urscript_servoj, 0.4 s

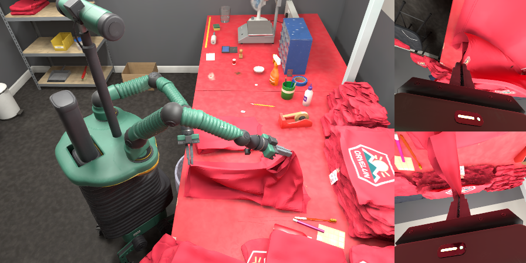R joints 69 41 28 88 -86 -4 62, 574 -683 285, 74 -42 -52, 50 87 0, 3. L joints -8 83 82 91 -59 44 -36, 260 -343 153, -37 -57 -73, 85 -53 -1, 4. Torso joints 632. Base. Camera -265 -1184 1275, 42 61 -68, 79 -61 -5
servoj([1.2014, 0.7114, 0.4941, 1.5364, -1.5049, -0.0737, 1.0825]) # right
rq_move(249) # right
servoj([-0.1395, 1.4520, 1.4323, 1.5852, -1.0292, 0.7725, -0.6223]) # left
rq_move(246) # left
set_torso([0.632])
set_base([0.000, 0.000, 0.0000])

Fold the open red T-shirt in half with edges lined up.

servoj([0.9283, 0.7987, 0.2258, 1.4768, -1.0785, -0.1796, 0.7744]) # right
rq_move(248) # right
servoj([-0.1472, 1.2290, 1.2362, 1.7700, -1.1823, 0.5558, -0.1402]) # left
rq_move(252) # left
set_base([0.000, 0.000, 0.0002])
